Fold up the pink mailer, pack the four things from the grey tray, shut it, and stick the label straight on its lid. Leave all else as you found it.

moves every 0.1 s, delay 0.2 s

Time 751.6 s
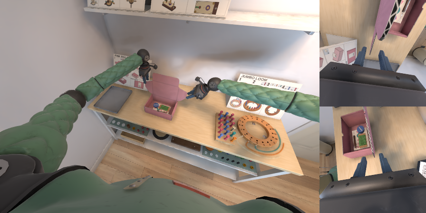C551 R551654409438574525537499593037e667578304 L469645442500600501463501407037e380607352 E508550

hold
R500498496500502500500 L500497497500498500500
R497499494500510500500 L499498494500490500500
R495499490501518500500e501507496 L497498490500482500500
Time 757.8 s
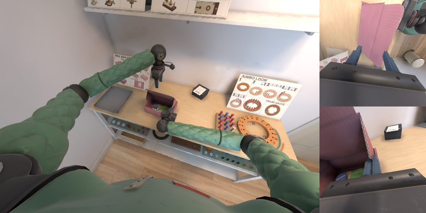C551 R525670394539520590591503459002e621641304 L496623408501600500464500407062e385601357 E508550

L506521489e499495502
L499521483e494506495
L495522481501500499500
L494526484
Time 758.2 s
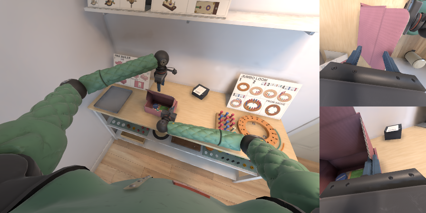C551 R525670394539519590591503459002e621641304 L500632406499600501463500407062e384595359 E508550

L497531490501500500500
L500533498501500500500
L503532505502500499490
L506528511506500498500
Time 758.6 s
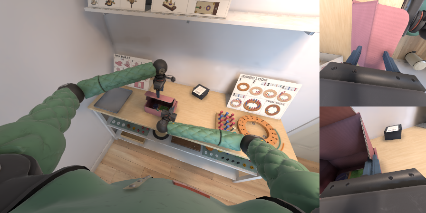C551 R525670395539519590591502459002e621641305 L498642401500600501463501407062e381599356 E508550

L507522514510500496474
L506513512515500494500
L504511507518500493479
L503506506520500492500
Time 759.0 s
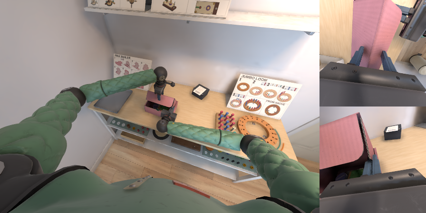C551 R525670395540518590591502459002e621641304 L500652405503600509463509408041e381604354 E508550

L503505504520500491490
L503503506520500491490
R501497500500500501514 L503502506519500492493
L503502504512500495494
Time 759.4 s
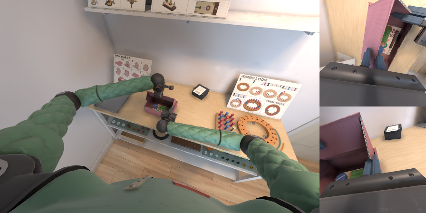C551 R525670395539519590591503459002e621641305 L501653409514592536466539414013e374607349 E508550

L502502501505500498500
hold
R500499496 L501503500501500500500
R492495479 L498508495508500497500
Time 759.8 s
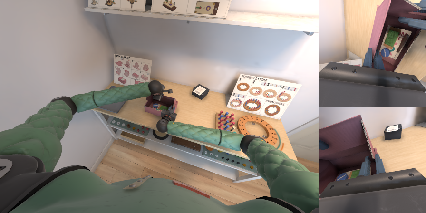C551 R525669395539519590591503459016e621641305 L502653410521583552469556423007e371610344 E508550

R486491462499500500500e495507494 L496514489516500494500
R498487454493499501500e510501489 L494518485520500492500
R518483460487498502500e529491484 L495517486521500492500
R533481466481496503500e542483482 L496519487522500491500
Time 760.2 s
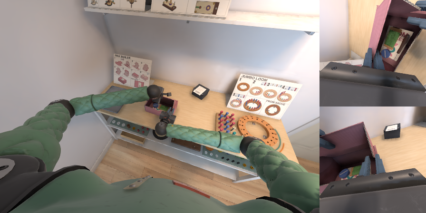C551 R522668387539520590591503460016e620643302 L501656408524575561472566430007e367614339 E508550

R538478474477495502500e545476485 L497519487518500492521
R536477483474493499500e541471492 L497518487502500499500
R532477489474493498500e534469498 L496516487484500507538
R520484494482495498500 L495510489474500511500
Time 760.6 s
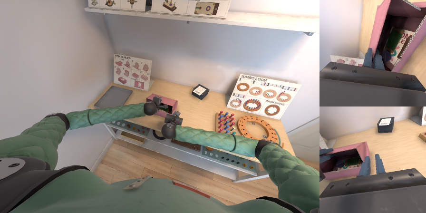C550 R532661374534543584593496464016e635637296 L499663404532552579481586452007e362625326 E508550

L495506489472500512517
R501498499 L495504489472500512500
L496502489472500512504
L497503490472500511500
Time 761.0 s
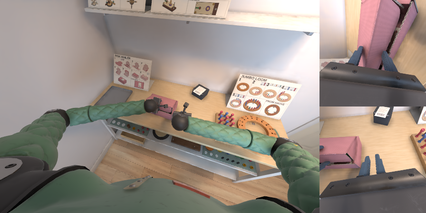C551 R540656371529562573595486474016e644629296 L497669399525575562472566431057e362619332 E508550

L498505492474500511500
L498506494477500510500
L499508495478500509500e525495520
L499511496480500508500
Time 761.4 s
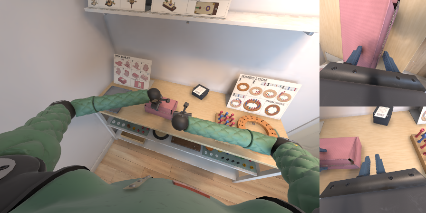C551 R540655370529562573595486473016e644629295 L496670396512595530464532412061e369613341 E508550

L500513498481500508500
L500509499488500505500
L500503499
hold
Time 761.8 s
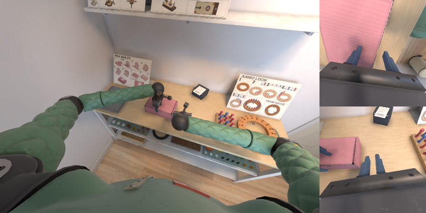C551 R540655370529562573595486473016e644629295 L495675394500600501462501407061e378612348 E508550

hold
hold
hold
hold
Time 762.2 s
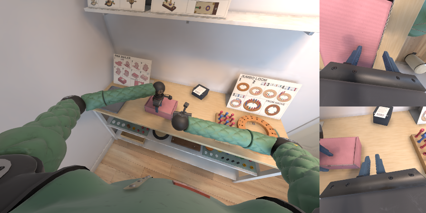C551 R540655370529562573595486473016e644629295 L495676394499600497462497407061e379612348 E508550

R500498499
hold
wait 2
R513499521494495489514 L499484502500500501497
R526500543487490479528e506468528 L498469508500500501478
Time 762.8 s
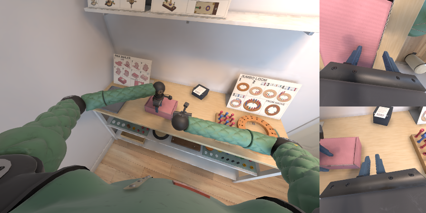C551 R540655370529562573595486473016e644629295 L495676394499600498462497407061e379612348 E508550

R533499556484487474500e506459535 L494468524
R533500555483487474524e503461534 L491478538501500499469
R532501554484487475500e499465531 L489484546
R531502553485488476503e495469529 L489483547502500499480
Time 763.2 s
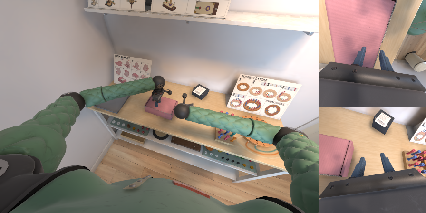C551 R550656388538564567590456491054e646619304 L493666401498600498462497407029e379608351 E508550

R531506553486489477500e492473527 L488483547
R530510552488490480500e489478525 L489485543502500500500
R531513552489491482500e487482524 L493490528
R530516551489491483500e484486523
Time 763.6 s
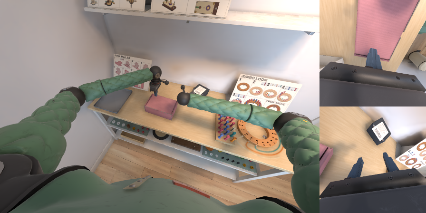C551 R563658410549563561569430517058e646605314 L489660420499600499462499407000e381603354 E508550

R529517551490491483500e480489524 L499498500
R528515549491492484500e478491524
R518509531494495490500
R506502511
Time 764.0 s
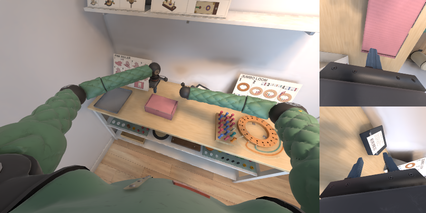C551 R576665432557558558547419536058e641598323 L487659425499600500462500407000e382601355 E508550

hold
hold
hold
hold
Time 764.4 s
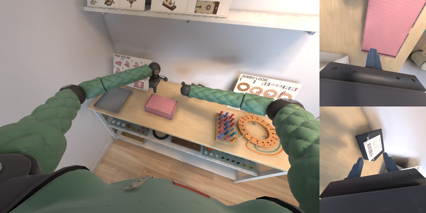C551 R579667437559557557541418540058e638596326 L487659425499600500462500407000e382600355 E508550

hold
hold
L500499499
hold
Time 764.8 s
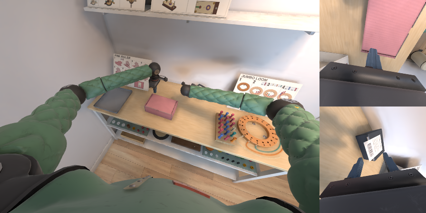C551 R579667437558557557541418540058e638596326 L487659425499600500462500407000e382600355 E508550

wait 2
R510509510
R520518520
R522519520
R515513514500499500472
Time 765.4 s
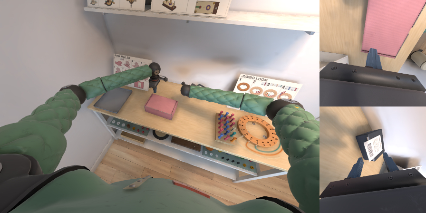C551 R580668439558557558541418540058e638597326 L487659425499600500462500407000e382601355 E508550

R507507507
hold
R500498499
R501498499500500500470
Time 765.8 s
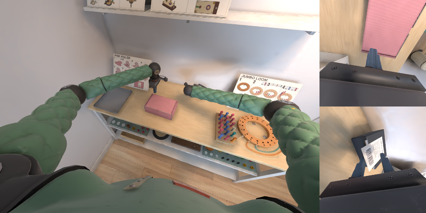C551 R587675445558557558541418540032e636599326 L487659425499600500462500407000e382600355 E508550

hold
hold
hold
R500497500
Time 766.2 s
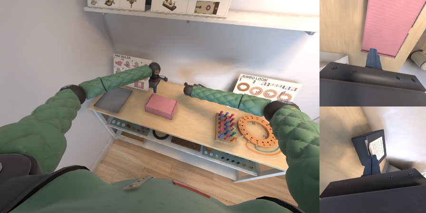C551 R587674445558557558541418541000e637599327 L488659425499600500462500407000e382601356 E508550

R498487498503500497500
R495474495507500493500e495494507
R490462490512500488500e495490508
R486455485514500486500e494491509
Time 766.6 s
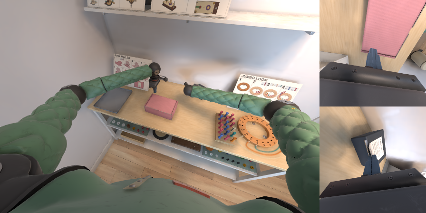C551 R587673445559556558540417539000e637598326 L487659425499600500462500407000e382601355 E508550

R475463473513498487500e494497506
R465477462509497491500e493503504
R457488453506496494500e491508503
R456495452504495496500e490510503
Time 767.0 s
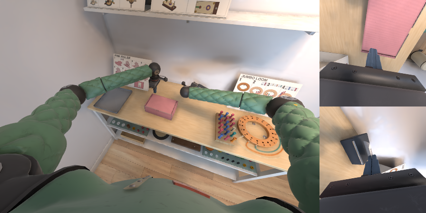C551 R581658439566535567525406525000e637594328 L487659425499600500462500407000e382601355 E508550

R455499449503495497500e488514503
R454499449503495498500e485514504
R454499449503495498500e482515505
R455498450503495497500e480515507
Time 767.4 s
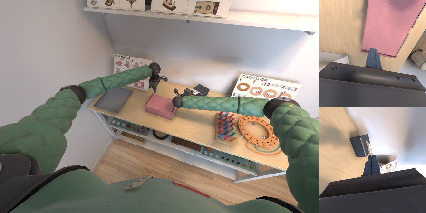C551 R563655420563526573517403520000e635597328 L488659425499600500462500407000e382601355 E508550

R457499454503495497500e478516508
R461499459502496498500e478518505
R457500466502495499500e476530498
R450503475502493499500e470535498
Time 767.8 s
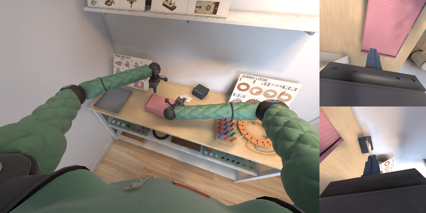C551 R545655400558521579512402517000e629602331 L488659425499600500462500407000e382601356 E508550

R445507488502491499500e465534500
R443508502501490499500e462524506
R443510512500489499500e460514511
R444510518500489500500e461506515
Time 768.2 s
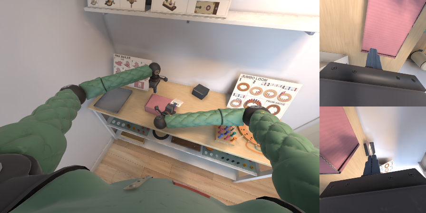C551 R525656390550518584509402515000e618614331 L488659425499600500462500407000e382601356 E508550

R456508515500491500500e469503512
R479503507e485501506
hold
hold
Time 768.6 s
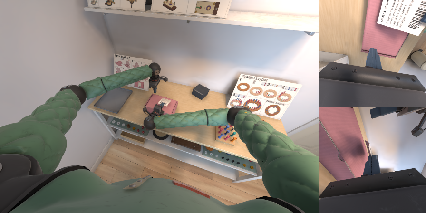C551 R503661396539518591506402516000e603618335 L488659425499600500462500407000e383601355 E508550

hold
hold
R502509503501499501500 L518504492500500499500
R503518506 L537509484
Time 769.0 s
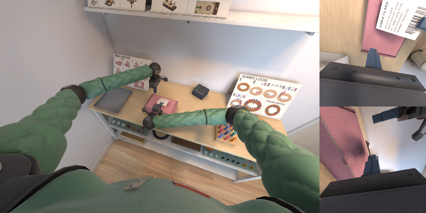C551 R502661396537518591506402517000e602618336 L488659425499600500462500407000e383601356 E508550

R504521504 L548512479
R503517501498500501500 L545512481
R501515499497500501500e496505498 L534520484
R500512499496500502500 L523526487
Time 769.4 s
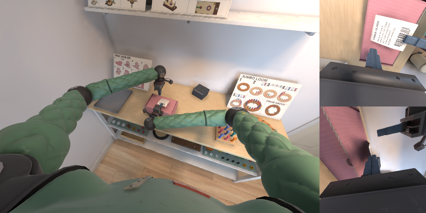C551 R503667398537517591507401516000e602621334 L500663420500600500462500407000e391605357 E508550

R499506499 L510524492
L504515497
L500511499
L500509499
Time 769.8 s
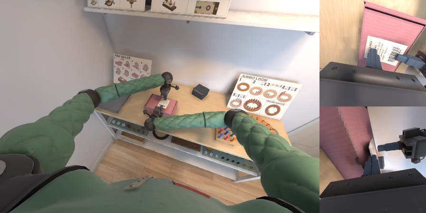C551 R503673399536522591509402520000e601622333 L510672415500600500462500407000e398610357 E508550

L501505499
R501499499500500500510
R501498499500500500509
R500496497
